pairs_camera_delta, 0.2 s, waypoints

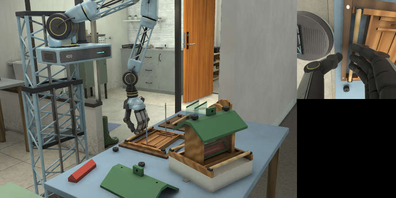R -66 159 1632, 10 98 20, 83 3 -56, 17, tips 0 -22 175, 30 18 177, 0 18 177, -30 18 177. Base. Camera 609, -3 -97 -25

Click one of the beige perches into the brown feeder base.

position x=+1 y=-2 z=-1 rotation rx=+0.7 ry=-0.3 rz=+0.7 grip=+12 thumb thumb_x=+0 thumb_y=-2 thumb_z=+1 index index_x=+0 index_y=+9 index_z=+4 middle middle_x=+0 middle_y=+10 middle_z=+4 ring ring_x=+0 ring_y=+10 ring_z=+4 | base forward=+0 left=+0 turn_left=+0.0
